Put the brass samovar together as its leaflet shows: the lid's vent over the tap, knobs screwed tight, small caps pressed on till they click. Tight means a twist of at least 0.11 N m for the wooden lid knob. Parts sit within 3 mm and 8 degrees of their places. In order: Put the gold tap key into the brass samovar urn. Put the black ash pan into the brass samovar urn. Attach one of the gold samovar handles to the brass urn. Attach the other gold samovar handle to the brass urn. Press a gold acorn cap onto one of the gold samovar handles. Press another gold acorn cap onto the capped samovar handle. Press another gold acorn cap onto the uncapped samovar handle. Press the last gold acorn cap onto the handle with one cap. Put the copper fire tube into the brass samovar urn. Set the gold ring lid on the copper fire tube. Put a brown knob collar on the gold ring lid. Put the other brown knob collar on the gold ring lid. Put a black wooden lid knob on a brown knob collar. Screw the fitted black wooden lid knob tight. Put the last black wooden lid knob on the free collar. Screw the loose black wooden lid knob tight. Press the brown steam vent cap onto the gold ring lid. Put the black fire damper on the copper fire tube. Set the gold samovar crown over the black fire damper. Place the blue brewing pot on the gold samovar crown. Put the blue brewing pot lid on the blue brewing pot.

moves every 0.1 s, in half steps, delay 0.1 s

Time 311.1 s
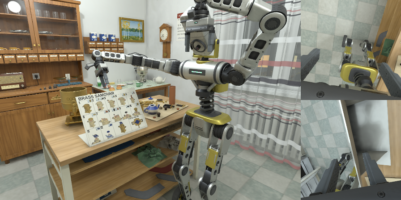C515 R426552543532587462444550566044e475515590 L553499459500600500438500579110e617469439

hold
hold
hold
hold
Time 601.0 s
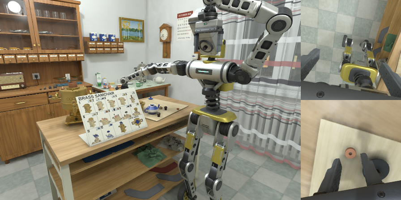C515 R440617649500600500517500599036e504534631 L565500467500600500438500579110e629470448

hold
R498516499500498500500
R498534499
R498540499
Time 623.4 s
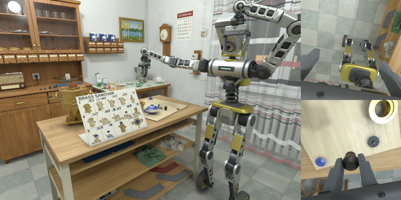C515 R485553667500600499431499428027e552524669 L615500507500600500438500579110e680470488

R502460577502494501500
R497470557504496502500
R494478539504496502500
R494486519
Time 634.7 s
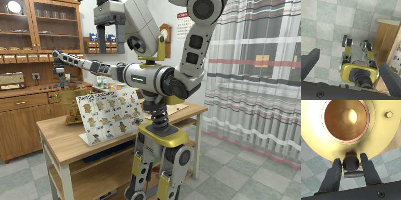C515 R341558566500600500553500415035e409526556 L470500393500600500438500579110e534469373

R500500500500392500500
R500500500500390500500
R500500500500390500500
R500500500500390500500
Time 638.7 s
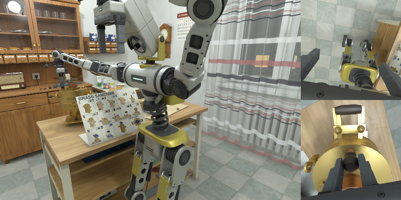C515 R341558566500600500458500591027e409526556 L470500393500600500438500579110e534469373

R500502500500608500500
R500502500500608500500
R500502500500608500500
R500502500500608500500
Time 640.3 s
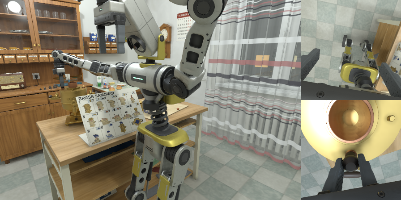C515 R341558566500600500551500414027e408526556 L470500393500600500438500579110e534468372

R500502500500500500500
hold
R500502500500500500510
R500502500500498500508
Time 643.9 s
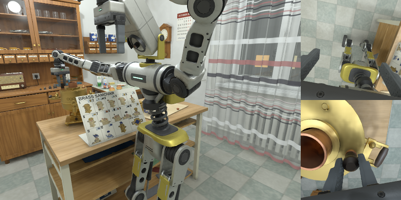C515 R341558566500600500442500419027e409526556 L470500393500600500438500579110e534468372

R500500500500508500500
R500502500500544500500
R500502500500584500500
R500502500500604500500
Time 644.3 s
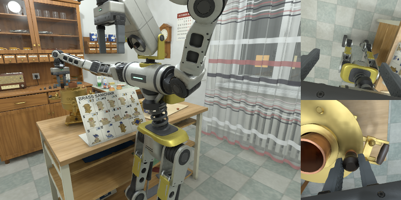C515 R341558566500600500426500432027e409526556 L470500393500600500438500579110e534468372

R500502500500608500500
R500502500500610500500
R500502500500610500500
R500502500500610500500
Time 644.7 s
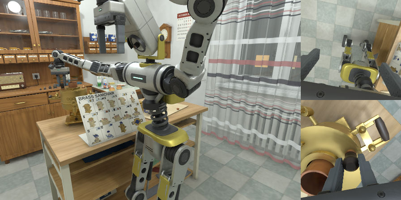C515 R341558566500600500400500504027e409527556 L470500393500600500438500579110e534468372

R500502500500610500500
R500502500500608500500
R500502500500608500500
R500502500500610500500e503494503 Le500502500
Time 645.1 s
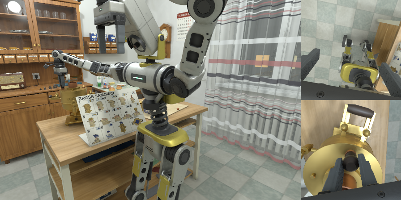C515 R341558566500600500433500574027e408527556 L470500393500600500438500579110e534468372

R500502500500610500500
R500502500500608500500
R500502500500608500500
R500502500500608500500
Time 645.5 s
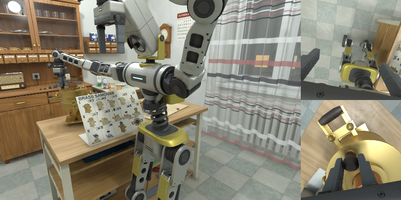C515 R341558566500600500506500600027e409526556 L470500393500600500438500579110e534468372

R500502500500608500500
R500502500500608500500
R500502500500610500500
R500502500500610500500
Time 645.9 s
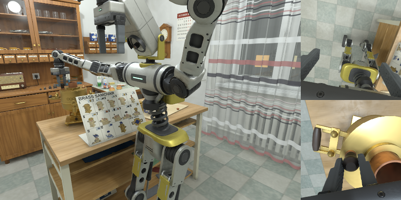C515 R341558566500600500575500566027e408526556 L470500393500600500438500579110e534468372

R500502500500608500500
R500502500500608500500
R500502500500608500500
R500502500500608500500
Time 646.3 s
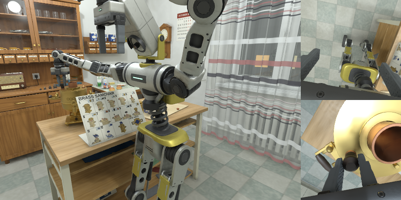C515 R341558566500600500600500493027e408527556 L470500393500600500438500579110e534468372

R500502500500608500500
R500502500500610500500
R500502500500602500500
R500502500500564500500
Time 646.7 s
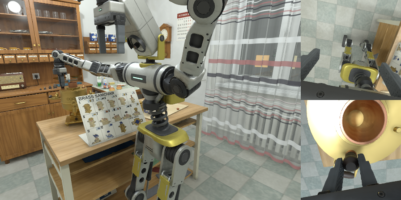C515 R341558566500600500565500424027e408527556 L470500393500600500438500579110e534468372

R500502500500524500500
hold
hold
R500502500500500500510
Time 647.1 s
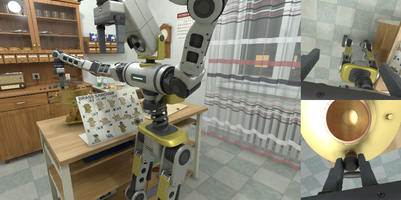C515 R341558566500600500549500413027e408527556 L470500393500600500438500579110e534468372

R500502500500500500508
hold
hold
R500500500500492500500
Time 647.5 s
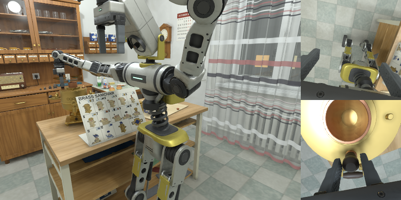C515 R341558566500600500549500413035e408527556 L470500393500600500438500579110e534468372

R500498500500456500500
R500498500500416500500
R500498500500396500500
R500500500500392500500
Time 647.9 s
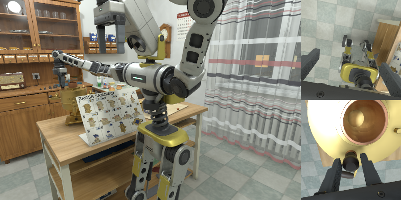C515 R341558566500600500580500440035e408527556 L470500393500600500438500579110e534468372

R500500500500392500500
R500500500500392500500
R500500500500392500500
R500500500500392500500
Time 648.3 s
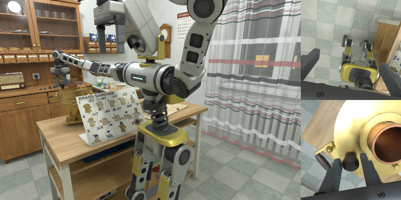C515 R341558566500600500599500514035e408527556 L470500393500600500438500579110e534468372

R500500500500392500500
R500500500500390500500
R500500500500390500500
R500500500500392500500
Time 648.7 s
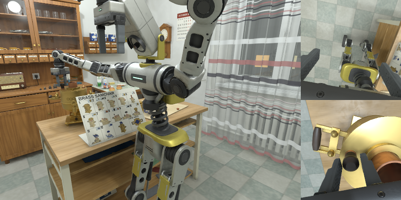C515 R341558566500600500559500581035e408527556 L470500393500600500438500579110e534468372

R500500500500392500500
R500500500500392500500
R500500500500392500500
R500500500500392500500
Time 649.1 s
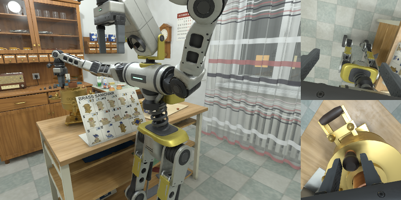C515 R341558566500600500485500599035e408527556 L470500393500600500438500579110e534468372

R500500500500392500500
R500500500500392500500
R500500500500392500500
R500500500500392500500
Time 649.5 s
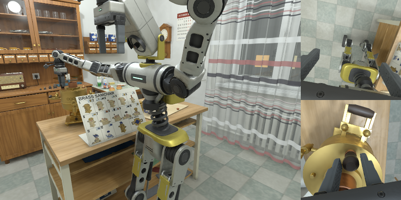C515 R341558566500600500419500559035e408527556 L470500393500600500438500579110e534468372

R500500500502392501500
R500500500502392501500
R500500500500392500500
R500500500500392500500
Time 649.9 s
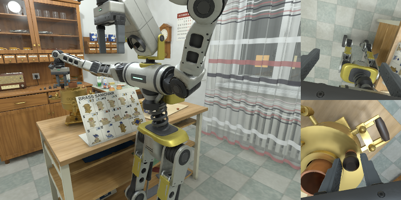C515 R341558566500600500403500474035e408527556 L470500393500600500438500579110e534468372

R498500499500392500500
R499500502500398500481
R500500500500434500500
hold
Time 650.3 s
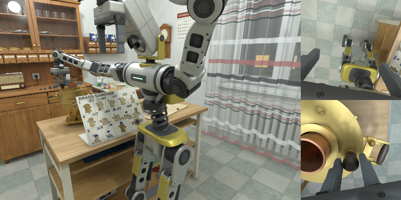C515 R341558566500600500440500420027e408527556 L469500393500600500438500579110e534468372

R500500500
R500500500500508500500e503496503
R500500500500544500500e505496504
R500502500500584500500
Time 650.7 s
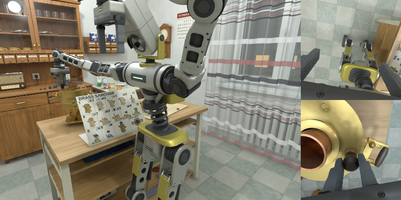C515 R341558566500600500432500427027e408527556 L470499393500600500438500579110e534468372

R500502500500604500500
R500502500500608500500
R500502500500608500500
R500502500500608500500
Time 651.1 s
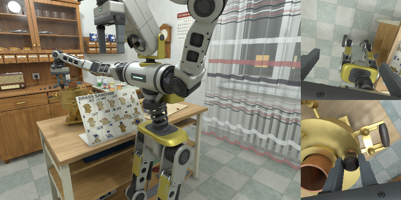C515 R341558566500600500401500486027e408527556 L470500393500600500438500579110e534468372

R500502500500608500500
R500502500500608500500
R500502500500608500500
R500502500500608500500
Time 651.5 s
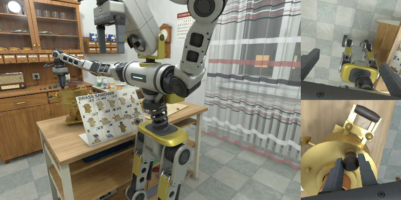C515 R341558566500600500426500568027e408527556 L470500393500600500438500579110e534468372

R500502500500610500500
R500502500500610500500
R500502500500608500500e501494503 Le500502500
R500502500500608500500
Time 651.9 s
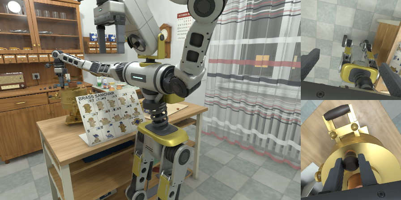C515 R341558566500600500487500599027e408527556 L470500393500600500438500579110e534468372

R500502500500608500500
R500502500500608500500
R500502500500608500500
R500502500500608500500
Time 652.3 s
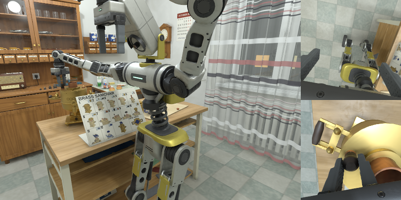C515 R341558566500600500561500579027e409527556 L470500393500600500438500579110e534468372

R500502500500608500500
R500502500500610500500
R500502500500610500500
R499502502500608500500
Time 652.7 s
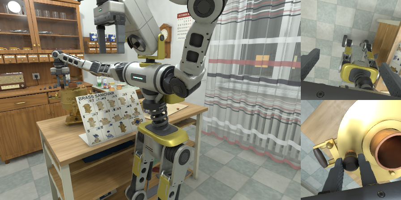C515 R341558566500600500599500512027e408527556 L470500393500600500438500579110e534468372

R500502500500608500500
R500502500500608500500
R500502500500608500500
R500502500500602500500
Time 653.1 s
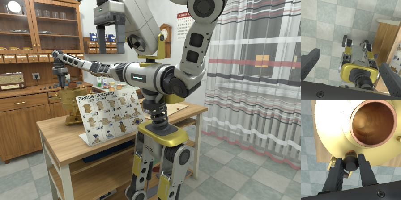C515 R341558566500600500572500431027e408528556 L470500393500600500438500579110e534468372

R500502500500566500500
hold
hold
R500502500500500500500
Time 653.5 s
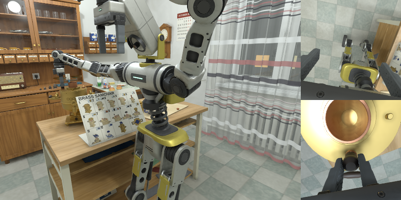C515 R341558566500600500549500413027e408528556 L470500393500600500438500579110e534468372

hold
R500502500500500500510
R500502500500498500508
hold
hold
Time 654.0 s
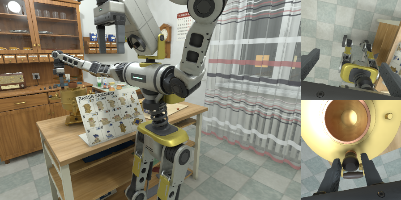C515 R341558566500600500549500413034e408528556 L470500393500600500438500579110e534468372

R500498500499492502500
R499498502499456502500
R499498502500418500500
R500500500500396500500
